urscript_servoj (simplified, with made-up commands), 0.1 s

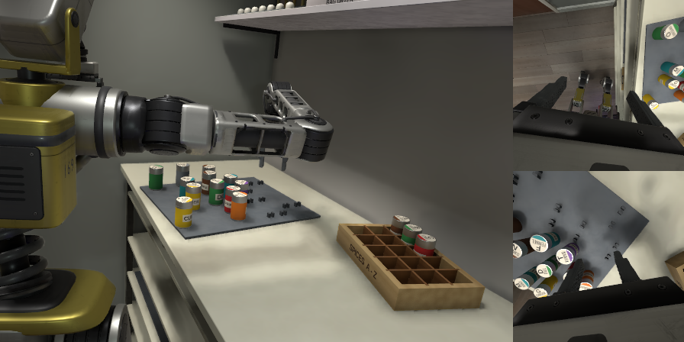R joints 66 81 -53 91 -97 99 28, 409 -504 152, 9 -4 -99, -35 -94 1, 55. L joints 117 20 -91 93 -64 97 -106, 402 37 272, 0 0 -100, 0 -100 0, 110. Torso joints 393. Base. Camera -685 -275 444, 95 -16 -27, -14 -99 10
right: servoj([1.1511, 1.4217, -0.9221, 1.5867, -1.6856, 1.7208, 0.4891])
right: rq_move(127)
left: servoj([2.0417, 0.3510, -1.5875, 1.6156, -1.1210, 1.6926, -1.8522])
left: rq_move(0)
set_torso([0.393])
set_base([0.000, 0.000, 0.0000])

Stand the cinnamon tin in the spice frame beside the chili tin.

right: servoj([1.2708, 1.2583, -1.0194, 1.5658, -1.7725, 1.7355, 0.7748])
set_base([0.000, 0.000, 0.0003])
